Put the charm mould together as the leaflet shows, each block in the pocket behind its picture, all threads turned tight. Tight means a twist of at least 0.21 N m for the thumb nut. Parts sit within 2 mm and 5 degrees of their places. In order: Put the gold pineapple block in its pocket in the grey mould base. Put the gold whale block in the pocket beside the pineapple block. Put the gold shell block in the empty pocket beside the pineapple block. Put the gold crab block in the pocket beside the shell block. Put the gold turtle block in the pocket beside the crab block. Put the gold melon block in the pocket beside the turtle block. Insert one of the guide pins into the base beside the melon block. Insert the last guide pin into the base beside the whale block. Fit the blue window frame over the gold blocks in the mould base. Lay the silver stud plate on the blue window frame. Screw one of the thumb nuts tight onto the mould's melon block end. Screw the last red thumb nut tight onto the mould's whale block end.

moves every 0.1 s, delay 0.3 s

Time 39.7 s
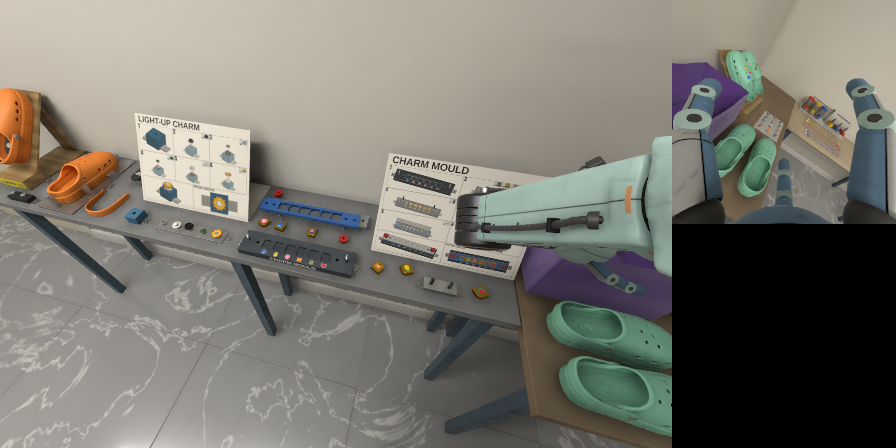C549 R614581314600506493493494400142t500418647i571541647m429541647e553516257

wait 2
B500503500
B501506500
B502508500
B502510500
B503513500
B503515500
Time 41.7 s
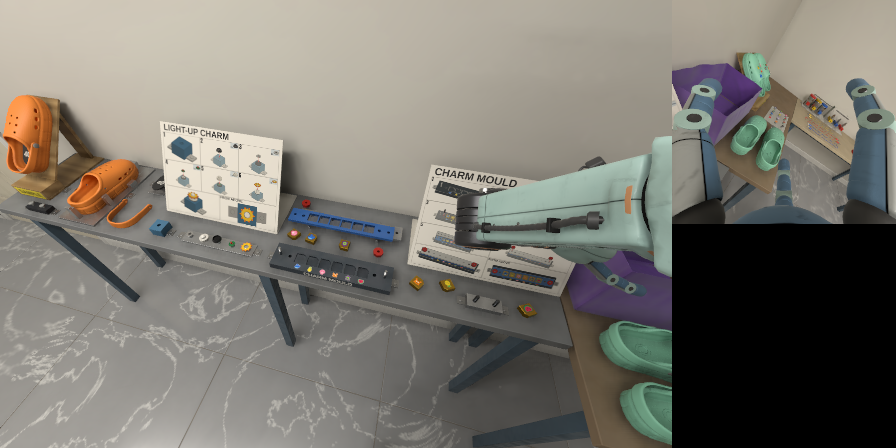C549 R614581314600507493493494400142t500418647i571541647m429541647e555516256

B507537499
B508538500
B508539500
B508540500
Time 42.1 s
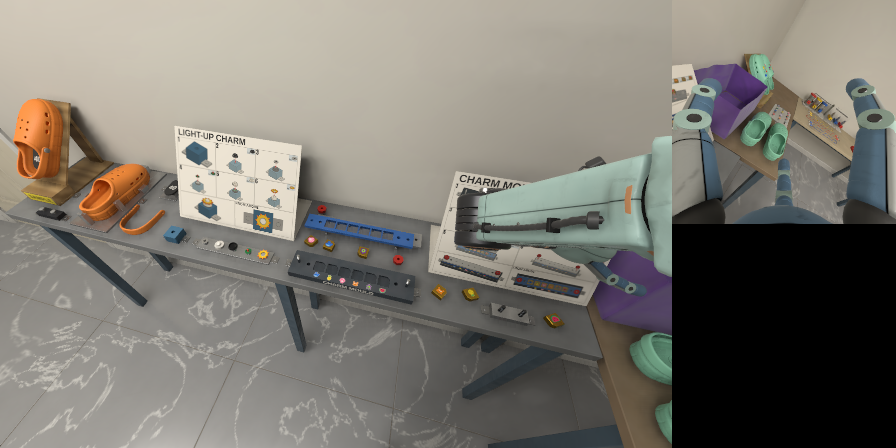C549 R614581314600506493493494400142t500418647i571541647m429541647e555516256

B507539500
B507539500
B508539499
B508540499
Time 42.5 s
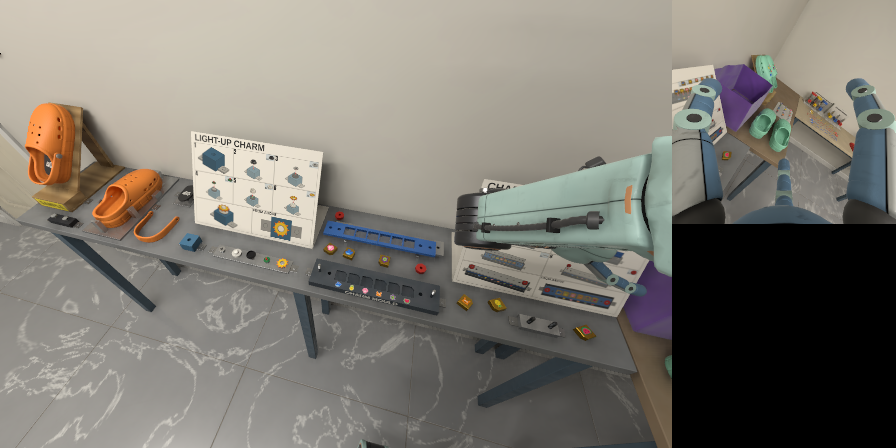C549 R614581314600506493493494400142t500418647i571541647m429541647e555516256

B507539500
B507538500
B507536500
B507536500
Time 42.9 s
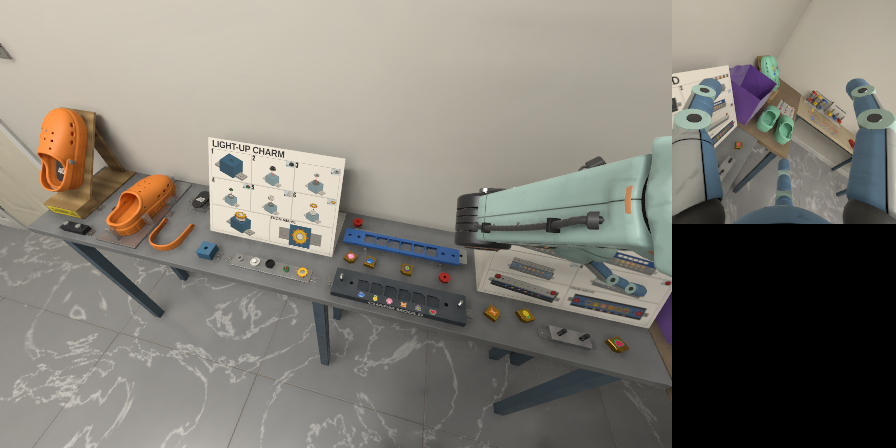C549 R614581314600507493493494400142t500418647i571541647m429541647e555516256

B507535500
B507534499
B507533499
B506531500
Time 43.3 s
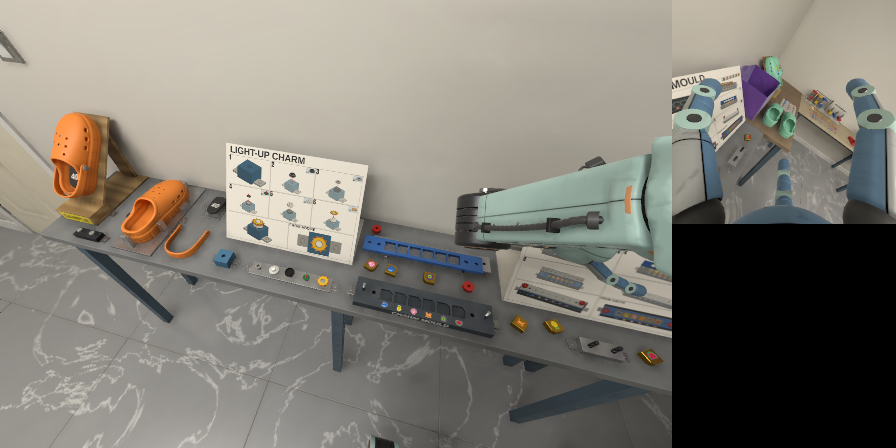C549 R614581314600507493493494400142t500418647i571541647m429541647e553516257

B505529500
B505528500
B505526500
B505523500
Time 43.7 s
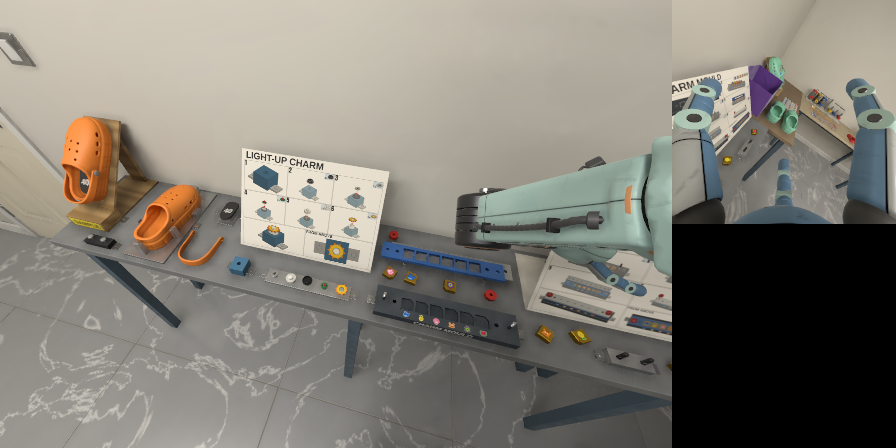C549 R614581314600506493493494400142t500418647i571541647m429541647e555516256

B504521500
B504519500
B503517500
B503514500
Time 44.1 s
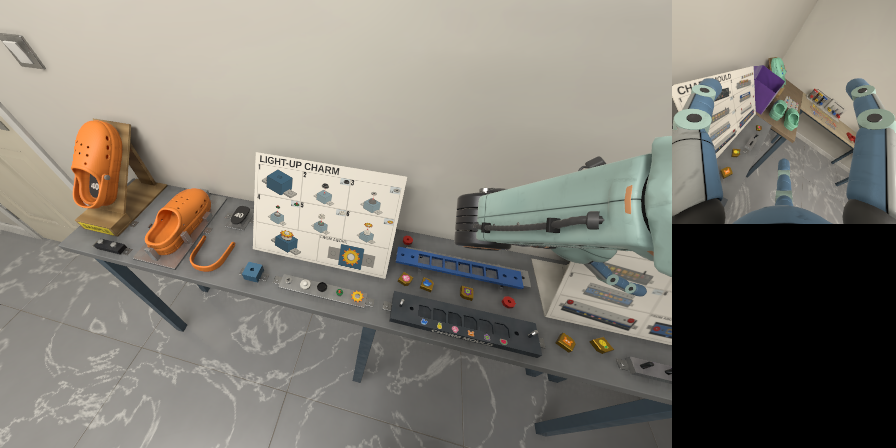C549 R614581314600506493493494400142t500418647i571541647m429541647e553516257

B502511499
B502509499
B501507500
B501504501
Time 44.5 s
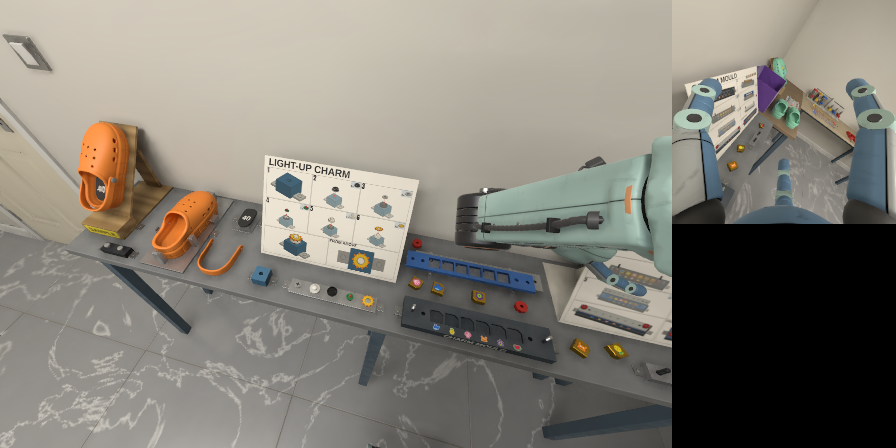C549 R614581314600506493493494400142t500418647i571541647m429541647e554516257

hold
hold
hold
hold
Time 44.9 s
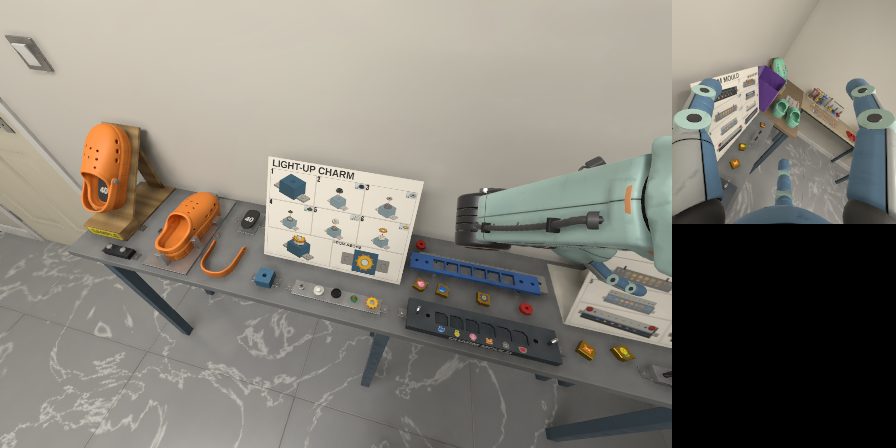C549 R614581314600506493493494400142t500418647i571541647m429541647e553516257

hold
R505509497500503504500t500512500i490494500m510494500
R511519494499506508500
R514524493499507509500t500511499i491495499m509495499
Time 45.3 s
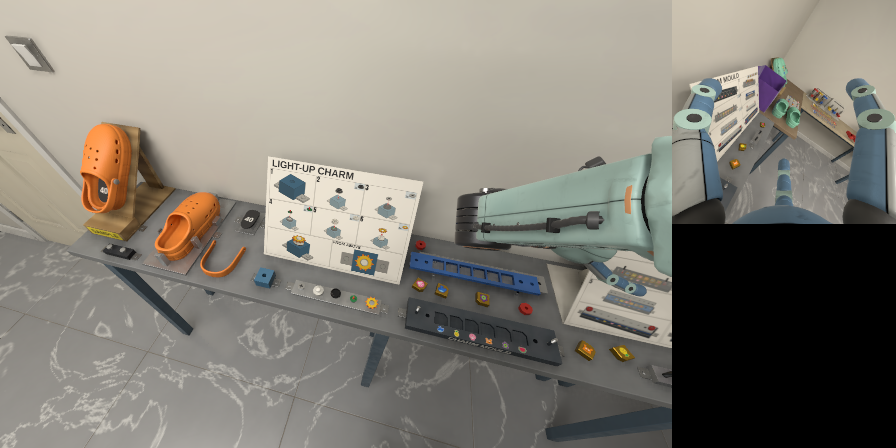C549 R614581314600507493493494400142t500418647i571541647m429541647e553516257

R514525492500507510500t500507499i491495499m509495499
R513527492500508511500t500506500i490495500m510495500
R512527491500508512500t500505500i490494500m510494500
R511527492501508511500t500506500i489494500m511494500
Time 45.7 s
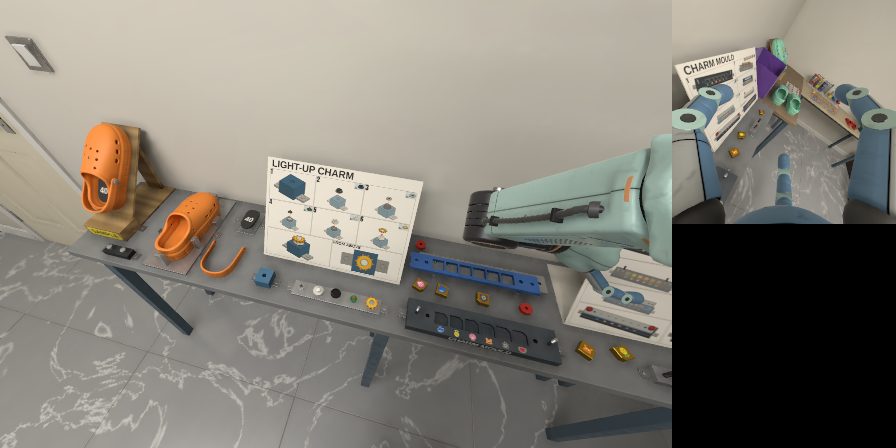C549 R619590311597517484486492401122t500431647i560534647m440534647e554517259

R511528491502509511500t500507500i490494500m510494500
R510527492503509512500t500508500i490494500m510494500
R510527492503509512500t500508500i490494500m510494500
R510528492504509512500t500509500i490494500m510494500
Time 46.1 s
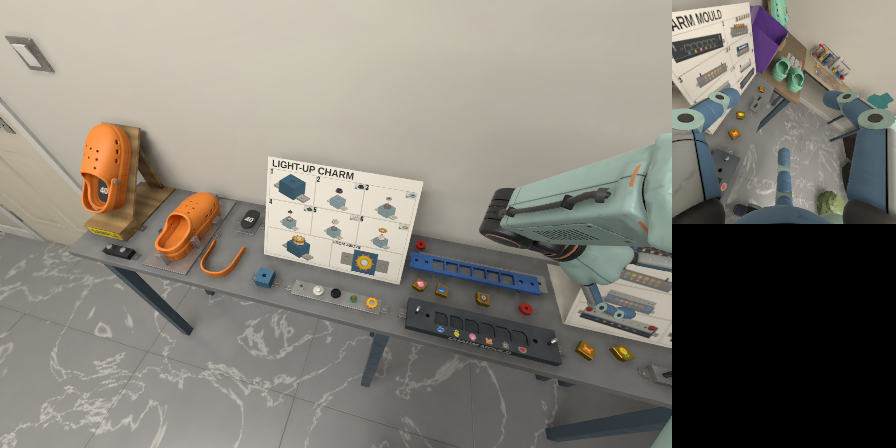C549 R624603307590533472475489404098t500439646i547527647m453527647e558520264

R509529493505509511500t500509500i490494500m510494500
R508529494506509511500t500510500i490494500m510494500
R508528495507509512500t500512500i496497500m504497500
R509529495508510512500t500512500i495497500m505497500
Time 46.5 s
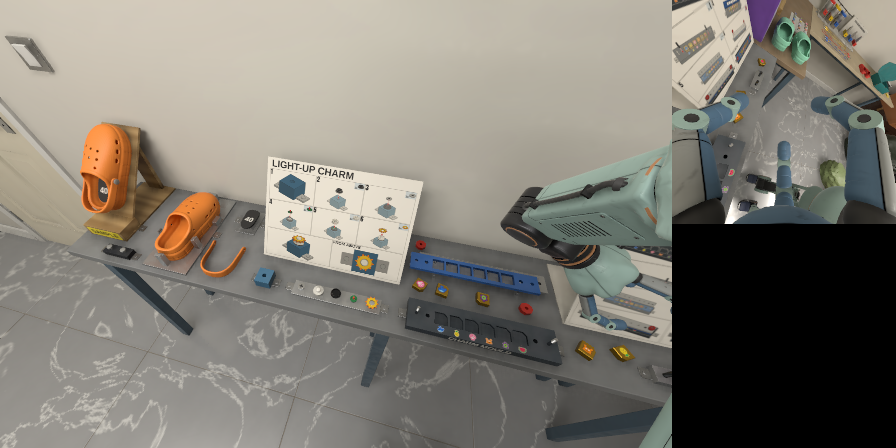C549 R628616303578551463463489408073t500449647i536521647m464521647e562522267

R509530497509511511500t500512500
R510529498510511511500t500502499i494497498m506497498
R511528500511511511500t500509497i484491494m516491494
R512527501512512510500t500504499i496498499m504498499
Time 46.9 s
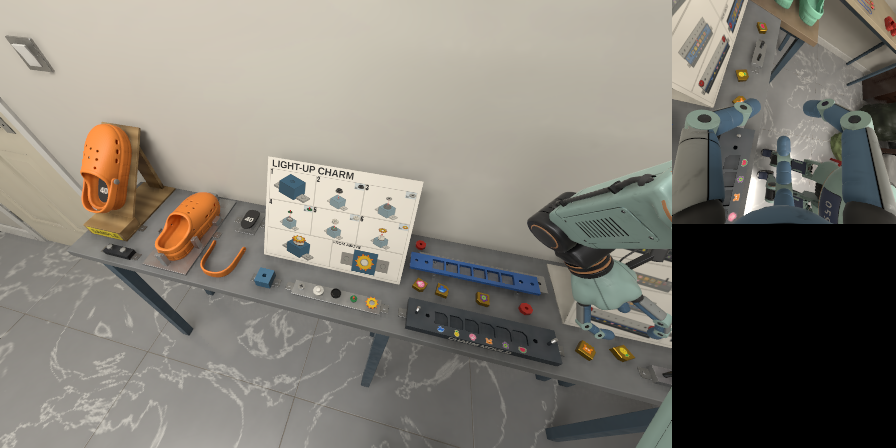C549 R632631301560569459450492414050t500465647i528516647m472516647e570526271

R513526502512512508500t500510498i492496497m508496497
R516525503513512507500t500499502i508505503m492505503
R518524504514512507500
R520521505515512506500
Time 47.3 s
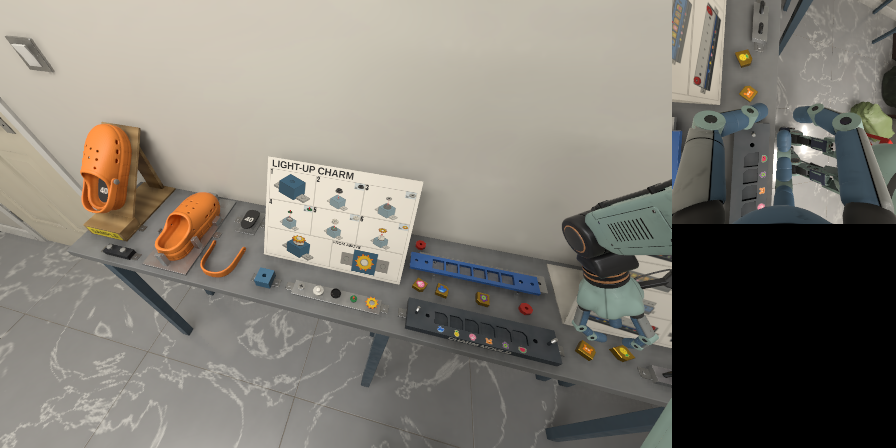C549 R636642301543582462437497422032t500471645i519511644m481511644e576529273

R522520505515513504500i504502501m496502501
R524519505514513503500
R525519504513512502500
R526518503513511501500
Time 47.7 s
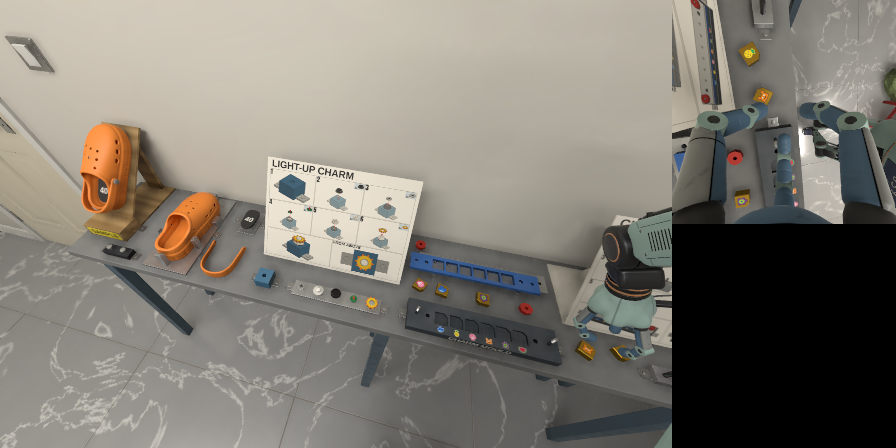C549 R646654304528593476422507438043t500470647i525515646m475515646e587535273

R527516502513511499500
R528514500513511498500
R529513499512511498500
R530511498511511498500
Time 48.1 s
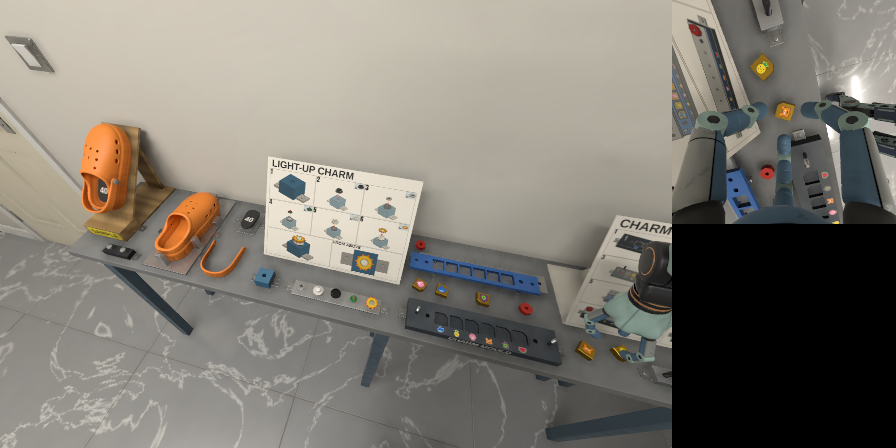C549 R657662306523597490412516455044t500470647i526515646m474515646e596540272

R530510497510510498500
R523511498508507498500
R515513498505505498500
R507508499
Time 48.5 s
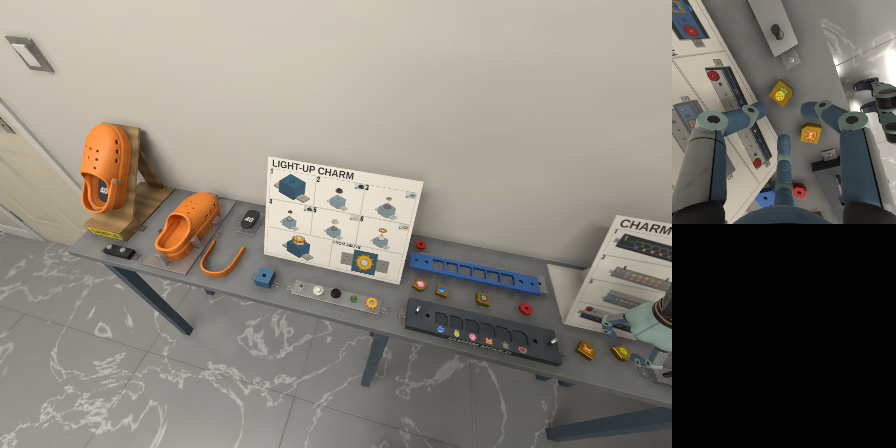C549 R669667305525597501407524472044t500470647i526515646m474515646e602543270

R502502499501501499500
hold
hold
R503508500500499500500
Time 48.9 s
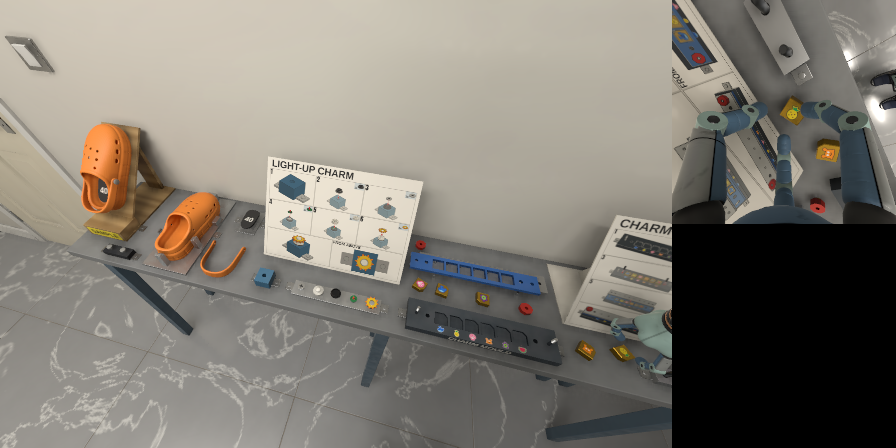C549 R674671305527596505406527479044t500470647i526515646m474515646e607547270

R505515500
R504516500
R501512500
R500508500
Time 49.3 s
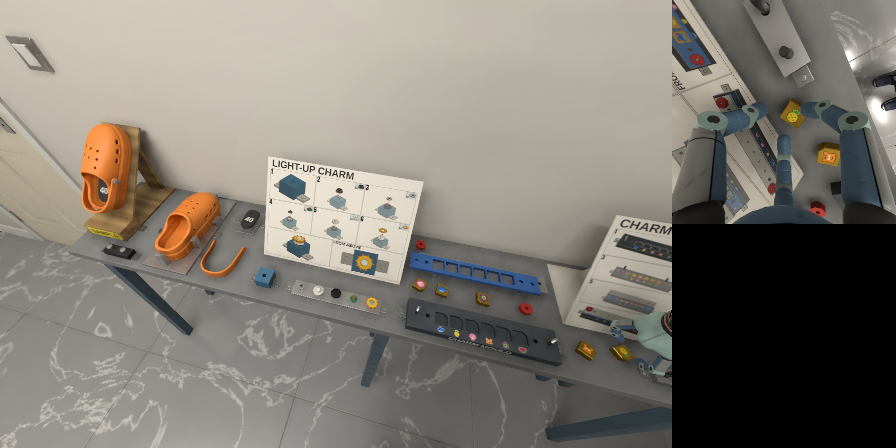C549 R675673304527596506406528479044t500470647i526515646m474515646e608548270

R500505500
hold
hold
hold
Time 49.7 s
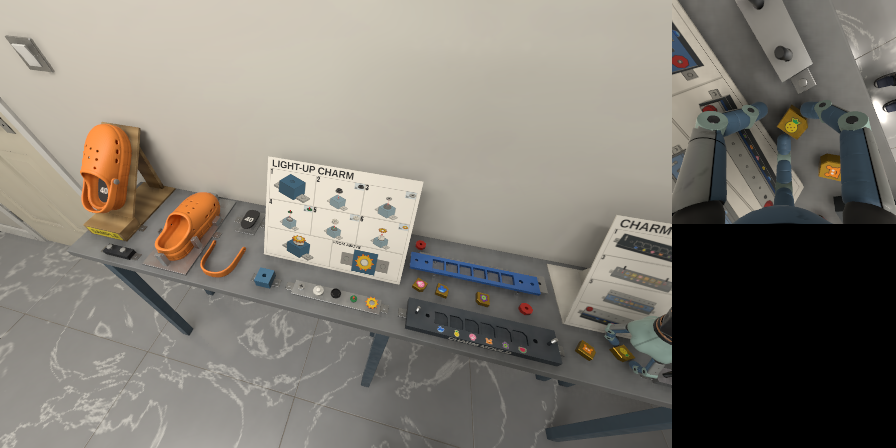C549 R676678304527596506406528479044t500470647i526515646m474515646e611552271

Ri494496500m506496500
hold
Rm506497500
Ri496498500m505498500
Ri493498500m507497500
Ri491498499m510497499
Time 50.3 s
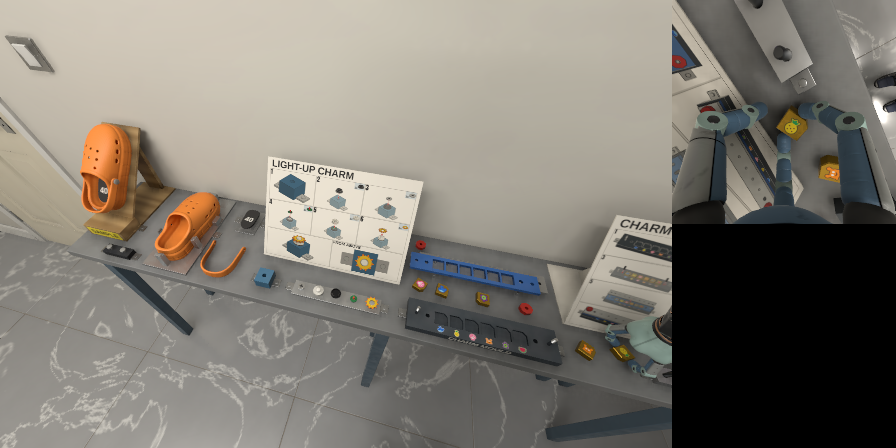C549 R676678304527596506406528479039t500470647i523513647m477513647e611552271

Ri489498498m511497498
Ri487498496m513498495
Ri485498494m513499495
Ri486500495m511502496
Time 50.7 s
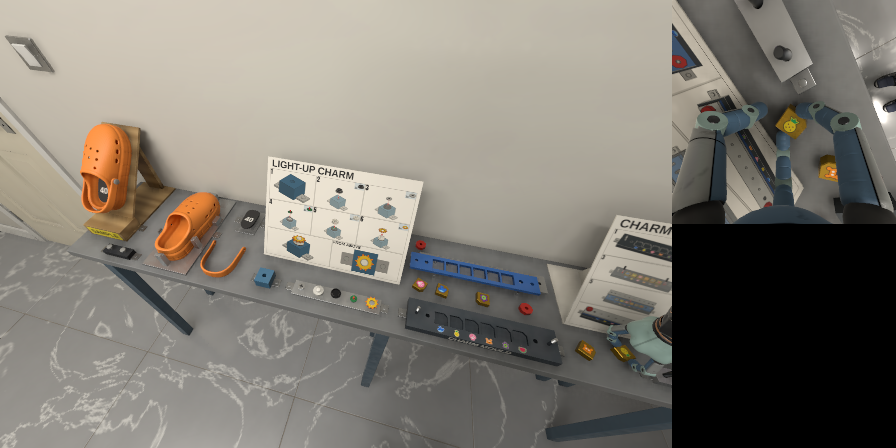C549 R676678304527596506406528479037t500470647i522511648m478511648e611552271

hold
hold
R500485501
R499468501501501500500
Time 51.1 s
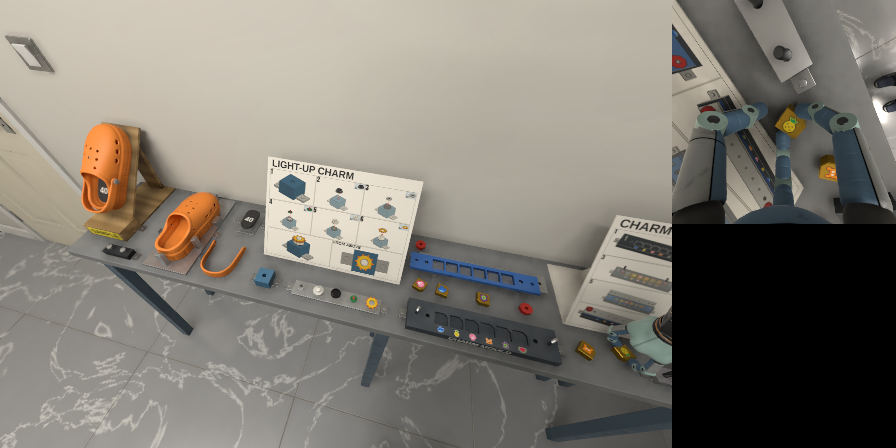C549 R676678304527596506406528479036t500470647i521511648m478511648e611552271

R495454501504509501500
R488448501508518503500
R477455503514525504500
R466468505518530505500
